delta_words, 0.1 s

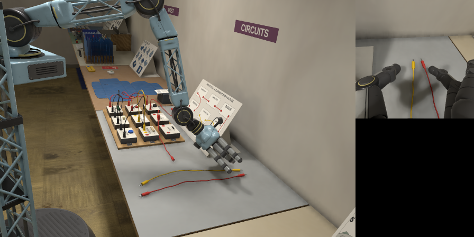R 273 635 1121, 79 62 -3, 7 -15 -99, 71, tips 0 -48 174, 30 124 157, 0 46 176, -30 125 157. Base. Camera 712, 3 39 92, 100 -8 0

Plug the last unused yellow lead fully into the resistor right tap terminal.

R right 4 down 6 close 13t500508489i500500500m500493489r500500500 B500500500
